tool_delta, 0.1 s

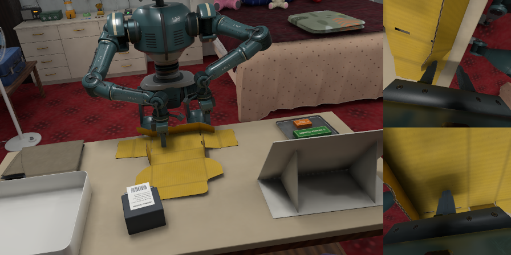R -181 775 1188, -3 100 -2, 14 -2 -99, 0. L 14 744 1304, 5 100 0, -18 1 98, 47. Base. Camera 1593, -4 51 86, 100 8 0

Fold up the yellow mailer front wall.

R511493513502503499501 L534502502500506506496 B500500500
